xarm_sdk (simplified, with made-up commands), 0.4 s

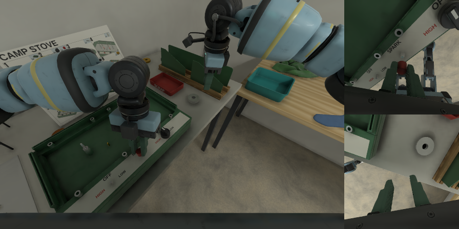R 589 -127 1032, 1 -1 -100, 99 -14 1, 32. L 354 93 975, -30 5 -95, -21 -98 1, 17. Base. Head 0 49. Camera 186 0 1321, 65 0 -76, 0 -100 0
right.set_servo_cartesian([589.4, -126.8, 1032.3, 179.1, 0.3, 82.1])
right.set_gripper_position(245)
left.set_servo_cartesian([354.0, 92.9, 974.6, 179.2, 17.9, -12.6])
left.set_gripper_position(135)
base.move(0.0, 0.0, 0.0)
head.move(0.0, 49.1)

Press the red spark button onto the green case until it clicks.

left.set_servo_cartesian([358.4, 93.0, 953.8, 179.2, 17.9, -12.6])
left.set_gripper_position(0)
base.move(0.0, -0.2, 0.0)
head.move(0.2, 49.1)
